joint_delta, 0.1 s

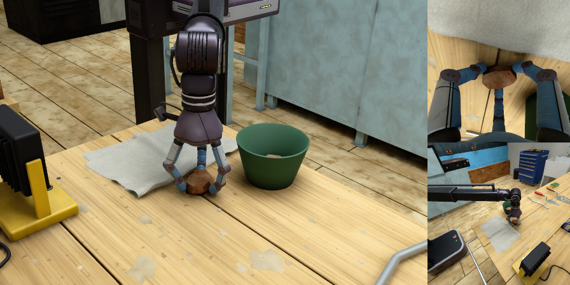R joints 45 272 276 0 -86 -118, 759 -713 869, 5 -5 -100, 30 95 -3, 52, tips 0 -33 147, 30 17 147, -29 17 147. Torso joints 634. Camera 1331 -1199 1369, -64 59 -49, 67 74 1

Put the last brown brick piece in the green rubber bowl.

R500500500498500476484t500503499i495498499m506496498
